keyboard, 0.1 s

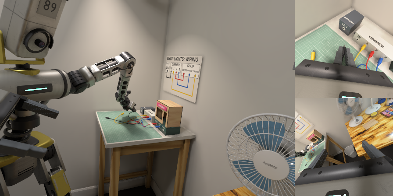R -206 166 338, 81 43 40, 27 32 -91, 110. L -72 381 1244, 45 63 64, 81 0 -58, 11. Base. Camera 1256, 2 21 98, 100 -9 0

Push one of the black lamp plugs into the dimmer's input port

L> d5 f2 w2 e4 x10
